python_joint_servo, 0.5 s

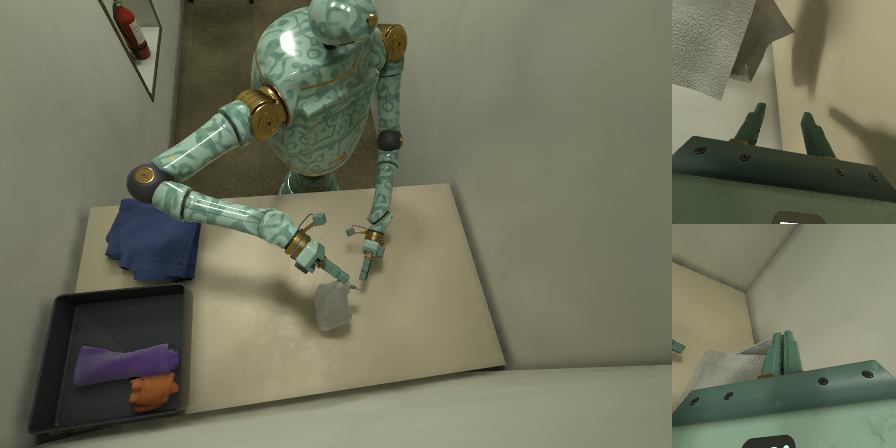R joints 19 91 -23 130 26 -27 18, 501 -334 402, 92 29 -27, 38 -41 83, 3. L joints 33 -7 -56 61 41 -19 -112, 503 -195 102, 52 -77 -37, -5 40 -91, 50. Torso joints 414. Base. Camera 605 -551 1186, -26 34 -90, 66 75 10
right.servo_j([0.325, 1.595, -0.404, 2.265, 0.453, -0.466, 0.311])
right.gripper.move(0.003)
left.servo_j([0.581, -0.121, -0.974, 1.065, 0.707, -0.331, -1.954])
left.gripper.move(0.050)
torso.move(0.414)
base.move(0.000, 0.000, 0.000)

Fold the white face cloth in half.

right.gripper.move(0.000)
